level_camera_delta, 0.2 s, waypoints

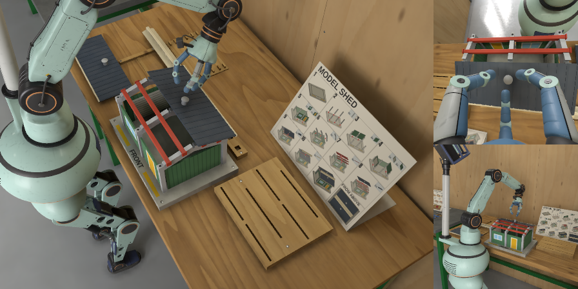R -84 972 927, -44 78 -44, -12 43 89, 41, tips 0 -29 146, 25 15 147, -25 14 147. Base. Camera 1218, 0 81 59, 100 0 0

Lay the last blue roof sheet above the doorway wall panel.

R500501500501500501501t500500500i500500500m500500500 B456519502
